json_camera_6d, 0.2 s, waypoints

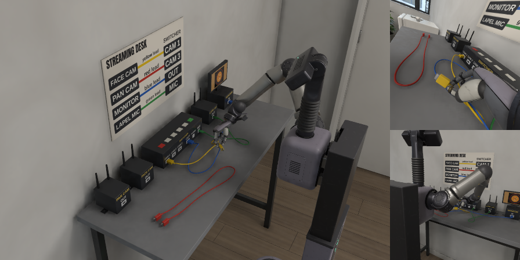R 122 69 1887, 5 100 8, -97 7 -24, 0, tips 18 41 101, 17 54 105, 4 34 54, -8 32 49. Base. Camera 1164, 0 -83 -56
{"arm": {"position": [0.122, 0.069, 1.887], "rotation": [0.243, 0.069, -0.968, -0.969, 0.066, -0.239], "gripper": 0.000, "thumb": [0.018, 0.041, 0.101], "index": [0.017, 0.054, 0.105], "middle": [0.004, 0.034, 0.054], "ring": [-0.008, 0.032, 0.049]}, "base": [0.000, 0.000, 0.000]}

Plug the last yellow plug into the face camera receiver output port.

{"arm": {"position": [0.107, 0.065, 1.881], "rotation": [0.015, 0.095, -0.995, -0.999, 0.051, -0.010], "gripper": 0.000, "thumb": [0.019, 0.047, 0.098], "index": [0.017, 0.046, 0.103], "middle": [0.004, 0.033, 0.054], "ring": [-0.008, 0.032, 0.049]}, "base": [0.000, 0.000, 0.000]}
